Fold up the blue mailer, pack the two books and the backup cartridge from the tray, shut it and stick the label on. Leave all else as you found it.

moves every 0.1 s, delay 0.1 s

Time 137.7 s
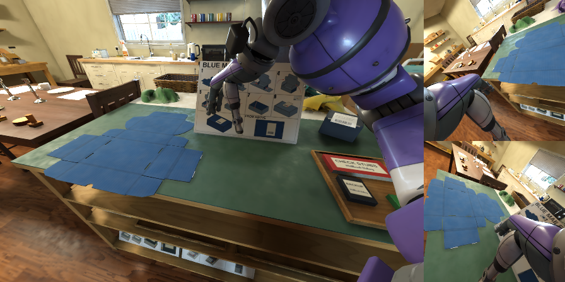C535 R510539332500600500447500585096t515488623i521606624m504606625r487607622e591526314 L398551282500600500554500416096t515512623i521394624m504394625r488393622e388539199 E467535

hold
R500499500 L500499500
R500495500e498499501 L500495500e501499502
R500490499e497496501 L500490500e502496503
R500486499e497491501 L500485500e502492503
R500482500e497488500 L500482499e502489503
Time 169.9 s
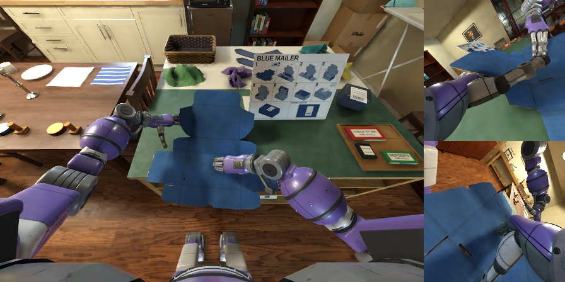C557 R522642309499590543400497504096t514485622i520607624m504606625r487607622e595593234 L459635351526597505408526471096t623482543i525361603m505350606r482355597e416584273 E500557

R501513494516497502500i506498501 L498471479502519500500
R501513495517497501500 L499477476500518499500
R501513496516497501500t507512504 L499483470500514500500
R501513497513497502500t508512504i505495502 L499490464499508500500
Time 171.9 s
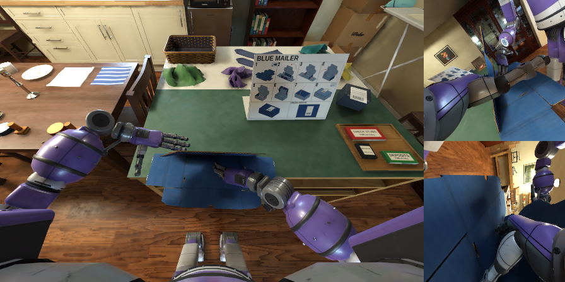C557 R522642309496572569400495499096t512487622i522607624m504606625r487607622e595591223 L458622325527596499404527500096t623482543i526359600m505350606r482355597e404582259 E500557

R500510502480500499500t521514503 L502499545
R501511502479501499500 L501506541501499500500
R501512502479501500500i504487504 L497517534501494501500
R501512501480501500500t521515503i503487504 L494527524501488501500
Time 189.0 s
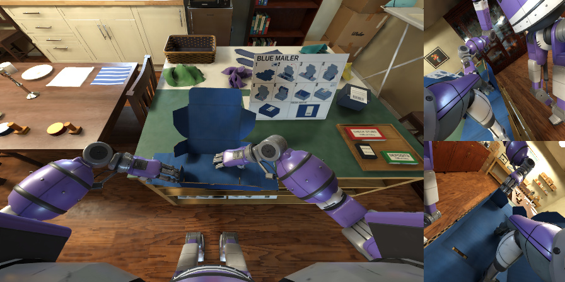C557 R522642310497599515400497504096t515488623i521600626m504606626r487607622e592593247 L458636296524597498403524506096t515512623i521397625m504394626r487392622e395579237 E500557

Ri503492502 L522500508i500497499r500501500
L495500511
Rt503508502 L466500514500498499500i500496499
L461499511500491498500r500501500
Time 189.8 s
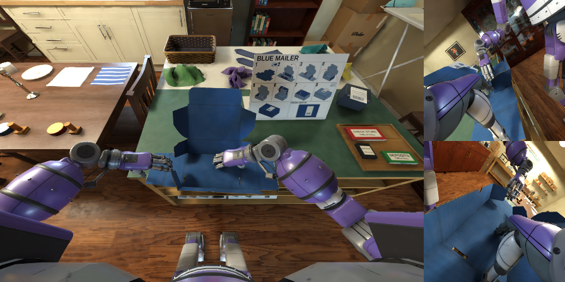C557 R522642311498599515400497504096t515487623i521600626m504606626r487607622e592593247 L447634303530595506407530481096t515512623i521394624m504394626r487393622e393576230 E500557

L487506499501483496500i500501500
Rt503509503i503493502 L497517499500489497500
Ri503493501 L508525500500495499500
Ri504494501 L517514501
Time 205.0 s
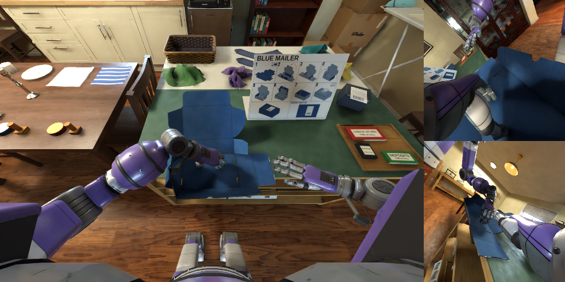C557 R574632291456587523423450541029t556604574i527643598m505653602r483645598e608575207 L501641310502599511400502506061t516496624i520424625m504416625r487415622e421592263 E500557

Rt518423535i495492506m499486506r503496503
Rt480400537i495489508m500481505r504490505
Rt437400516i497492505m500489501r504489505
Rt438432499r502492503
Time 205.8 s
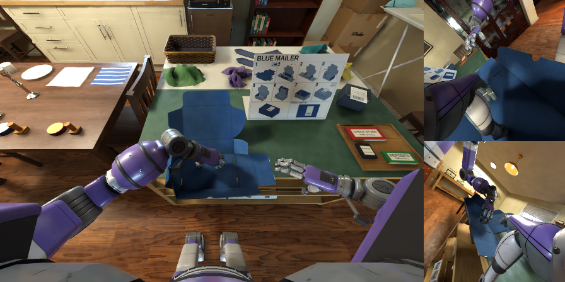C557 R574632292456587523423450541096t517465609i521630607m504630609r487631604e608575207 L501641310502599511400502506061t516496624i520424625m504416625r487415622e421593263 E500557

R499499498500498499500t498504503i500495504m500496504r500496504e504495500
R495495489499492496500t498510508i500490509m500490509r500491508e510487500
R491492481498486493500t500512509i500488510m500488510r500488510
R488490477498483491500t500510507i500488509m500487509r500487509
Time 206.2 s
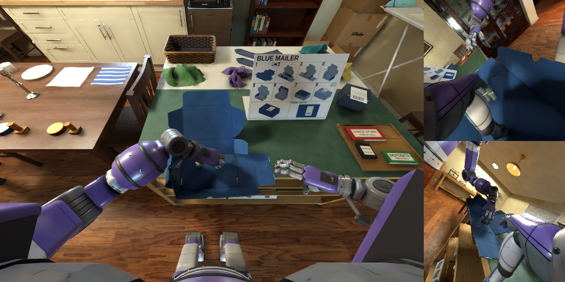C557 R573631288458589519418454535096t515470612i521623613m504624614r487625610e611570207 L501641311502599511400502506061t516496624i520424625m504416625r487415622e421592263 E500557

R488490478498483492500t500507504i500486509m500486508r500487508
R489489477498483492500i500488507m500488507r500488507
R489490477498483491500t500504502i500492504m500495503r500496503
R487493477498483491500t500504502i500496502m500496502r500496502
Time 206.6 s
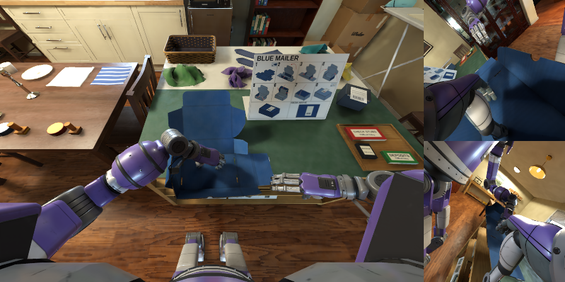C557 R568626278467594508407466514096t515479618i521608623m504609624r487610620e617562207 L501641311502599511400502506061t516496624i520424625m504416625r487415622e421593263 E500557

R485502479497485492500t500507504r500498501e511485512
R482520487498490495500t500502501i500499500
R480532498499495498500t500507501i500495502m500496501
R481527515t500501501i500501500m500501500
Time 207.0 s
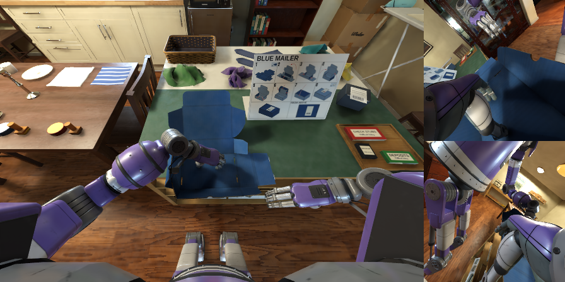C557 R560633270476597499403476497096t515485621i521604625m504605626r488607621e619562213 L501641311502599511400502506061t516496624i520424625m504416625r487415622e421592263 E500557

R485513529500499500500t500504502i500500501m500499500
R488504536t500509503i500497501m500498500
R489501536t500502501i500501500m500501500
R486500534
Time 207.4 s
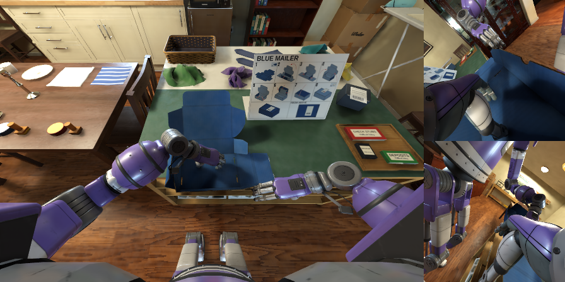C557 R555636282476597499403476495096t515491624i521602626m504604626r488607621e615573224 L501641311502599511400502506061t516496624i520424625m504416625r487415622e421593263 E500557

R482500530
R478500525
R475500519r498501500
R473500513
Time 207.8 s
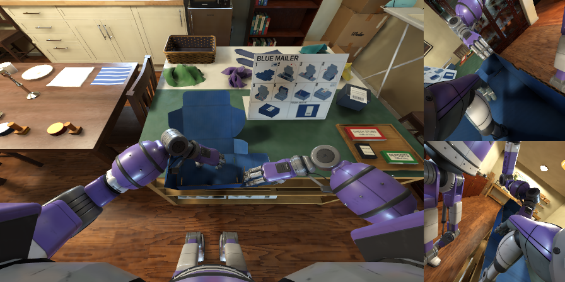C557 R547636293476597499403476495096t515488623i521604625m505605626r488607622e609580234 L501641311502599511400502506061t516496624i520424625m504416625r487415622e421593263 E500557

R475500507
R485500503i500505498r501500500
Ri500505498r501500500
Ri500505498
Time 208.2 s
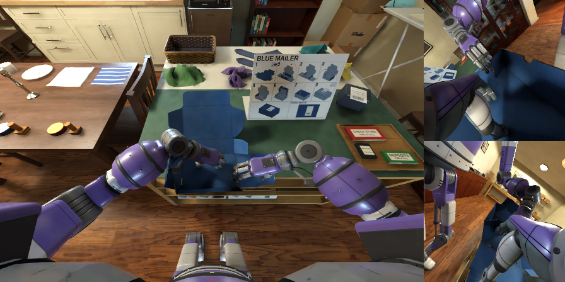C557 R539636296476597499403476496096t515488623i521603625m504606626r487607622e606584236 L502641311502599511400502506061t516496624i520424625m504416625r487415622e421593263 E500557

Ri501506498
Ri501507498
hold
Ri501504498
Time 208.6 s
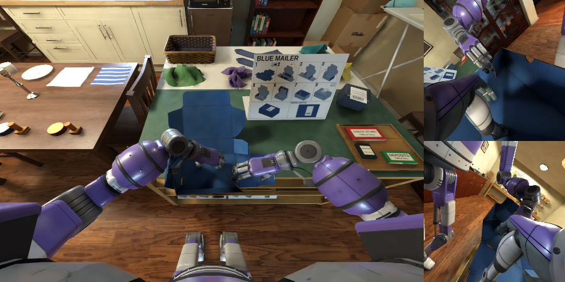C557 R539636296476597499403476496096t515488623i521606624m504606626r488607622e606584236 L501641311502599511400502506061t516496624i520424625m504416625r487415622e421593263 E500557

R501501501t500499499i500505498m500501499r500501499
R515501506t500493496i500510494m500507496r500507496
R535500513499501501500t500487494i500517489m500511493r500508495
R537493516496503504500t499484491i501520482m500513491r500516489
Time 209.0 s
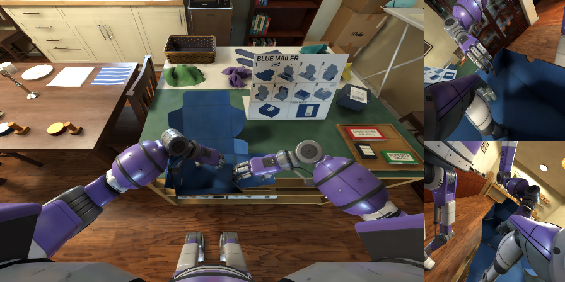C557 R543636297476597499403476496096t515485621i521611622m504610623r488611619e608582237 L502641311502599511400502506061t516496624i520423625m504416625r487415622e421593263 E500557

R525485515491507507500t502482488i500516484m500516488r500517487
R510481511488509508500t501488490i500510490m500512490r500513490
R505479510487510509500t500492492i500503498m500510492r500508493
R502480509488510510500i500500501
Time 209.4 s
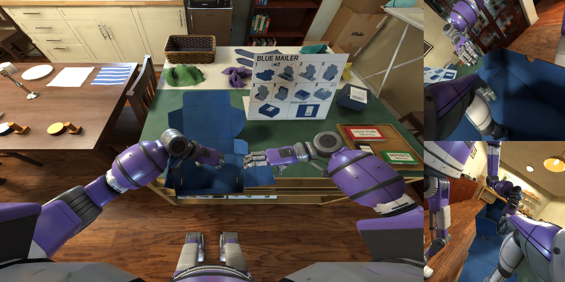C557 R552629302465593490406466510096t516466609i521630605m504627611r488628606e609580239 L501641311502599511400502506061t516496624i520424625m504416625r487415622e421593263 E500557

R502479509487511510500
R500482507487511510500i500500501
R499485508487510510500
R496490507487510510500
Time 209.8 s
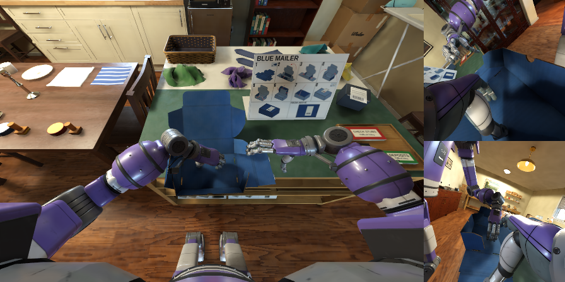C557 R552621305450584480415456531096t515463607i521630607m504631608r488630604e609580239 L501641311502599511400502506061t516496624i520424625m504416625r487415622e421593263 E500557

R494494508488510510500
R491498507488510510500
R489500507487511510500
R489502507487511510500
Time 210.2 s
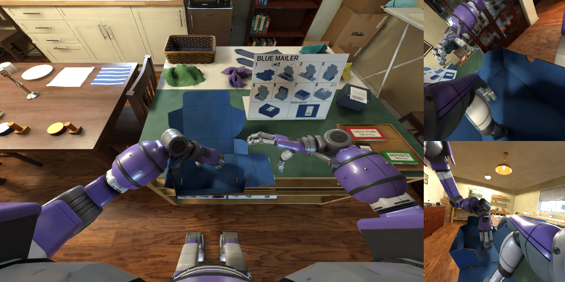C557 R548617308435571475428452551096t515463607i521630607m504631608r488631604e606584239 L501641311502599511400502506061t516496624i520424625m504416625r487415622e421593263 E500557

R489502507488510510500
R489502507488510510500
R488502507488511510500
R488502506488511510500
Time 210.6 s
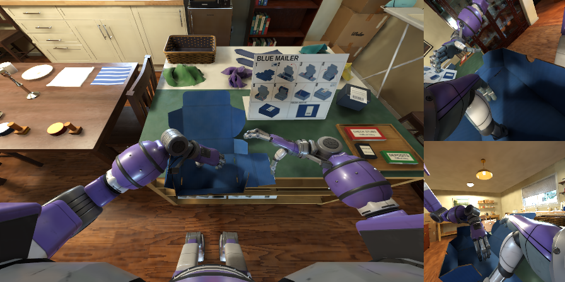C557 R542617310421556474445454570096t515463607i521630607m504631608r488631604e601588237 L501641311502599511400502506061t516496624i520424625m504416625r487415622e421593263 E500557

R489502506488510510500
R489502506487510510500
R489502506487510510500
R488502506488510510500
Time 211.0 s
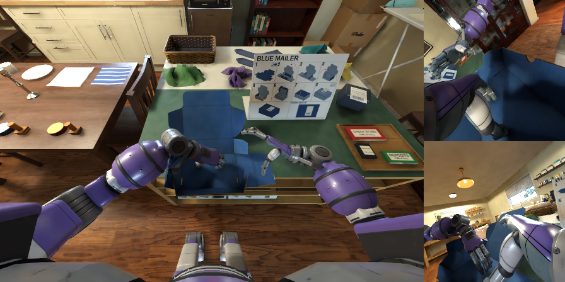C557 R537617313410539478463461585096t515463607i521630607m504631608r488631604e596592234 L501641311502599511400502506061t516496624i520424625m504416625r487415622e421593263 E500557

R488502505488510510500
R488502505487511510500e492506489
R488501506487511510500
R488502505488510510500
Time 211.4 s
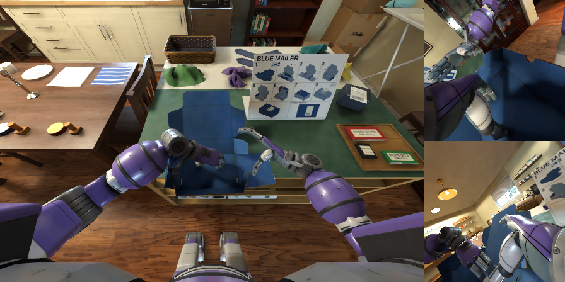C557 R532617315403521487482474595096t515463607i521630607m504631608r488631604e592594229 L502641311502599511400502506061t516496624i520424625m504416625r487415622e421593263 E500557

R488501505488510510500
R491501504491508507500
hold
R500501501
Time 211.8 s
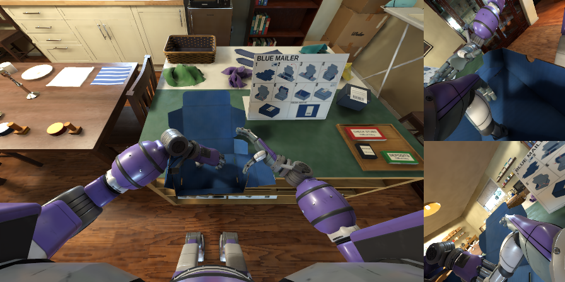C557 R527617317400508497496487599096t515463607i521630607m504631608r488631604e589596226 L502641311502599511400502506061t516496624i520424625m504416625r487415622e421593263 E500557

hold
hold
R500507501496500500500
R498517502491500499500
R498516496491499499500
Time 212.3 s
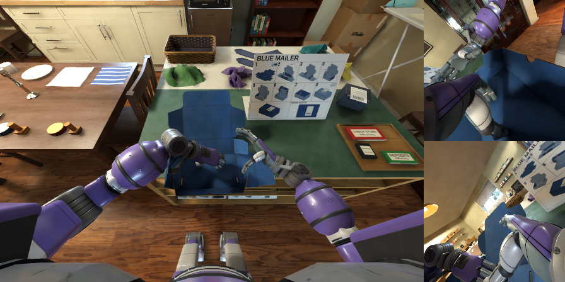C557 R527619317400508497496490599096t515463607i521630607m504631608r488631604e589596226 L501641311502599511400502506061t516496624i520424625m504416625r487415622e421592263 E500557

R500508488
R501502483500500500500
R501500481502500500500r498499502
R501499481503500501500r498499502
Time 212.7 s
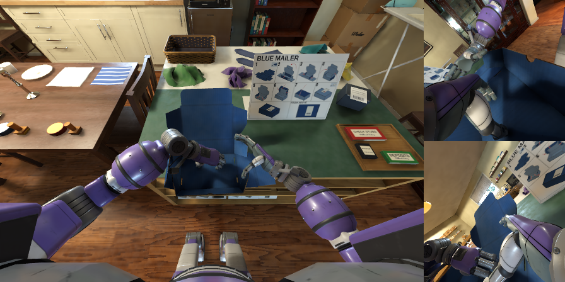C557 R527621312400509496496495600096t515463607i521630607m504631608r489632603e590595221 L501641311502599511400502506061t516496624i520424625m504416625r487415622e421593263 E500557

R500500482502500501500r497499502
R499502482501499501500r497498502
R498504483501498501500e500497489
R499505484502497500500
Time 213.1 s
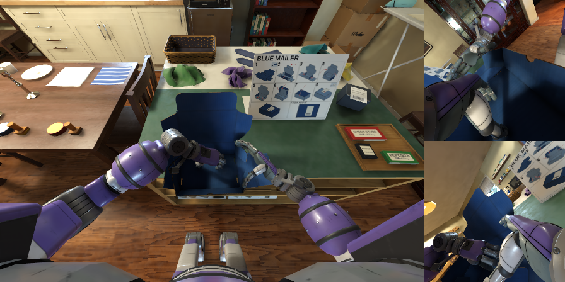C557 R526621304400509496495491599096t515463607i521630607m504631608r488632604e589594215 L501641311502599511400502506061t516496624i520424625m504416625r487415622e421592263 E500557

R500506485502496500500
R500507486503496501500r497498501
R500509489506497501500r498497501
R500513492511498502500r497497501
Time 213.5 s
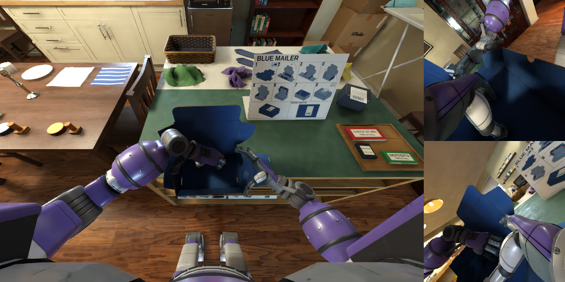C557 R526624297401509491490484598096t515463607i521630607m504631608r488632604e587594213 L501641311502599511400502506061t516496624i520424625m504416625r487415622e421592263 E500557

R499516495515499502500
R499512497511500502500
R499506499504500501500r497497502
R500503500r497497503
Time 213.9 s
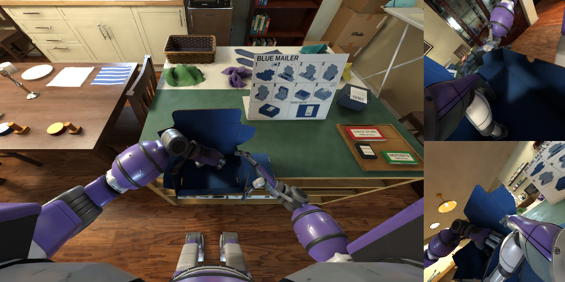C557 R526628295401508492490468594096t515463607i521630607m504631608r488631603e580598214 L502641311502599511400502506061t516496624i520424625m504416625r487415622e421593263 E500557

hold
Rt500501500i500498501m500499501
R501502502499501500500t500507506i500493506m500493506r499492507
R501501503t500512509i500488510m500488510r499487511
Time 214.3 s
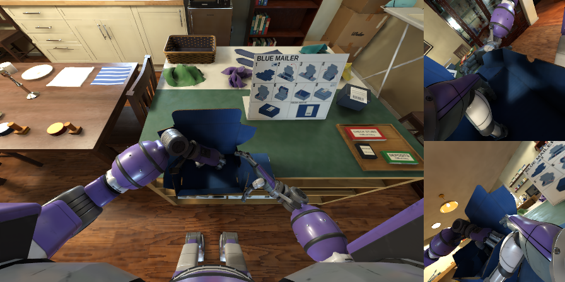C557 R526628295401508492490467594096t515464607i521629607m504630608r488631604e580598214 L501641311502599511400502506061t516496624i520424625m504416625r487415622e421592263 E500557

R501501504498502500500t500511509i500489510m500488510r499487510
R501501505498503500500t501504505i500487509m500488509r498486510
R500501505499503501500t500493495i500486509m500488508r498486509
R500501504499503501500t500492492i500491504m500489506r498486508
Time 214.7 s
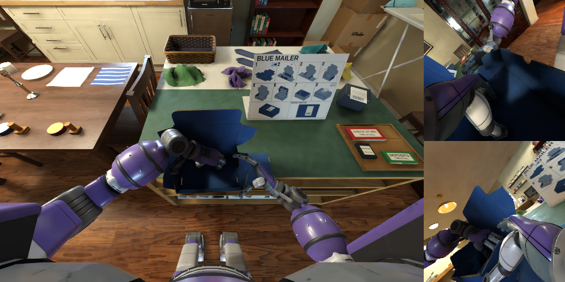C557 R526628297400508495493467594096t515473615i521615619m504616620r490621614e579598214 L501641311502599511400502506061t516496624i520424625m504416625r487415622e421592263 E500557

R500501504499502500500t500494493i500494503m500494503r497491504
R501502504t500503501i500499500m500500499r497490505
R501501504t500507506i500498501m500501499r497492504
R501501504t500510507i500496501m500499499
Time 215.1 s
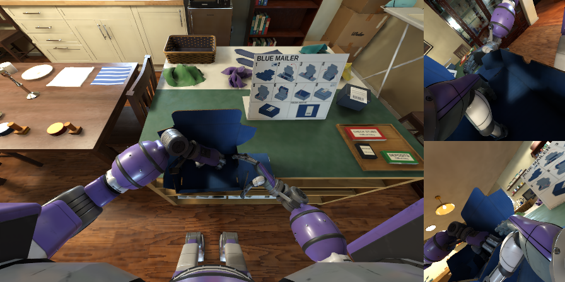C557 R527627298400508498495466594096t515467609i521607623m504608624r490613619e579599214 L501641311502599511400502506061t516496624i520424625m504416625r487415622e421592263 E500557

R501501504499501500500t500509505i500496501
R501502505t500504502i500498501m500498501r497492502
R501501505t500506503i500495502m500495502r497489501
R501501505t499507503i500495502m500494502r497490501
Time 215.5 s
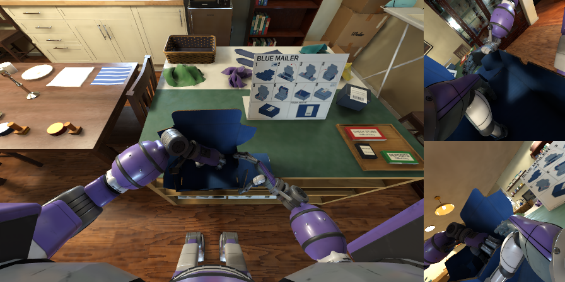C557 R527627300400508499496466594096t516476616i521604624m504607624r490607621e579599215 L501641311502599511400502506061t516496624i520424625m504416625r487415622e421593263 E500557

R500501505499500500500t499508503i500494502r497492501
R500502505499501500500t499508503i500495501m500495500r497494501
R500502504t500507503i500496501
hold
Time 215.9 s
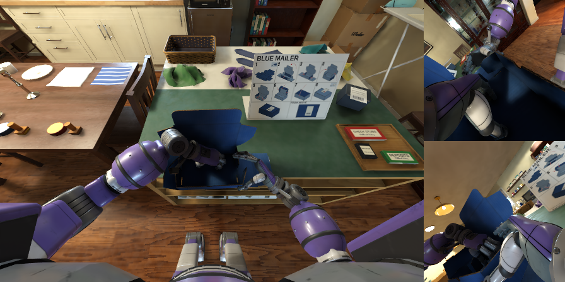C557 R527627301400508500497465594096t516483619i521596627m504600625r490600621e578599216 L501641311502599511400502506061t516496624i520424625m504416625r487415622e421592263 E500557

Rt500505502i500498500m500498500r497496500
hold
hold
Rt500503501i500499500
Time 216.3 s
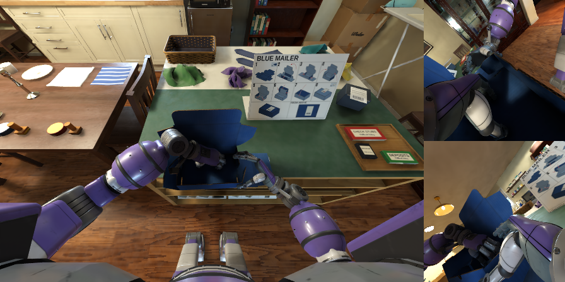C557 R527627301400509500497465594094t516487620i521593627m504598625r490598621e578599216 L501641311502599511400502506061t516496624i520424625m504416625r487415622e421593263 E500557

Rr497497501
R500504504496499500500
R501508505492498500500
R501508505492498500500t500503501m500499500r496496501
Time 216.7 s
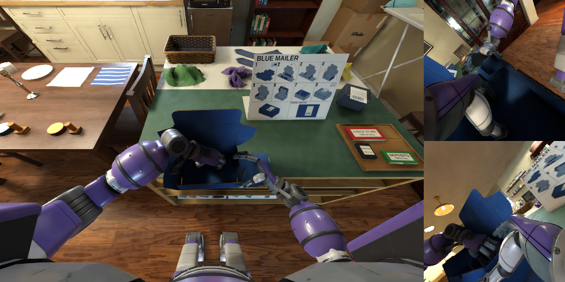C557 R527627302400508498496467594093t515487621i521593627m505598625r492599621e579599217 L501641311502599511400502506061t516496624i520424625m504416625r487415622e421592263 E500557

hold
Rt500504501i500498499m498497500r494493501
Rt500501500i500499499m498498500
Rt499498500i500502499m498499500
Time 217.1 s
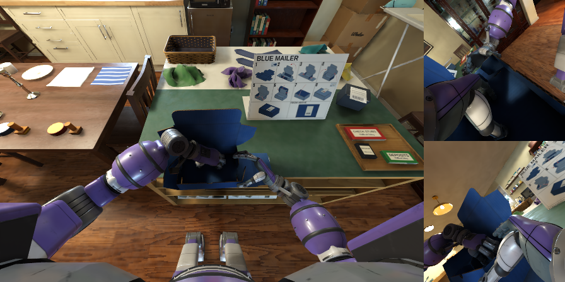C557 R527627302400508497495469595091t516488622i521591626m506596625r494598620e580599217 L501641311502599511400502506061t516496624i520424625m504416625r487415622e421593263 E500557

Rt499497499 L496504499499497499500t499497501i501489501m500496500r500497500
Rt499497499i500503500m498501500 L489497498499492499500t499506501i501481501m500488501r500489501
Rt499499500i500501500m498499500r493493501 L489480496498491498500t501513500i501475499m500480500r500484500
L494459494497494495500t501518498i500484499m500482500r500482499
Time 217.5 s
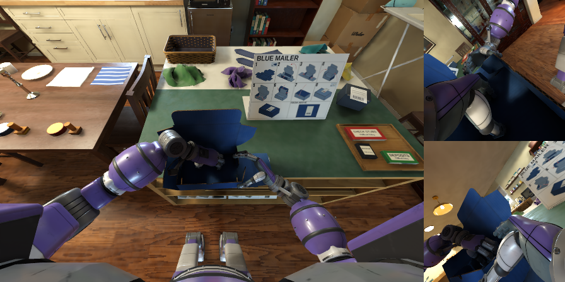C557 R527627302400508497495469595096t516484620i521594626m506596625r494596620e579599217 L499640310502599510400502498073t515497625i521409626m504409626r487408623e417592259 E500557

Rm498500500 L497448493496496494500
R500508501 L497448492495497494500i500495499
Rt500501500 L492451492495498492500
L485454493496498489500
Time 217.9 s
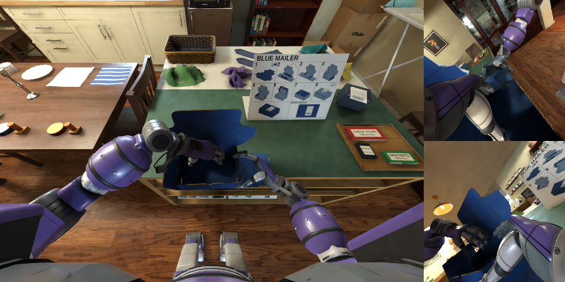C557 R527627302400508497495469595096t516483621i521594626m506595625r494595620e579599217 L497618306510599505401510492096t515512623i521395624m504394625r487394621e410587260 E500557

L472465494498499486500e469484478
L460481496499500483500e465481463
Rt499500500 L453491497500500481500e465478456
L451494499501500481500e473479457
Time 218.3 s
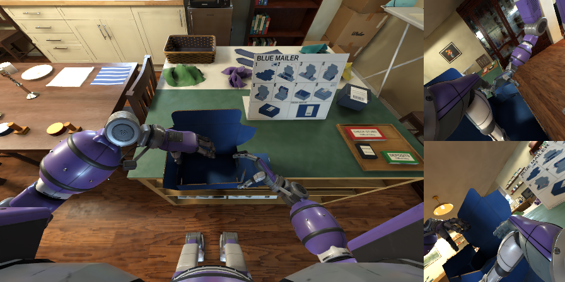C557 R527627302400508497495469595096t516483620i521594626m506596625r494595620e579599217 L485605303531595503405531491096t515512623i521394624m504394625r487394621e396579247 E500557

L452498499502500481500
L455499500502499481500
L461507499502498482500
L471515498503497482500
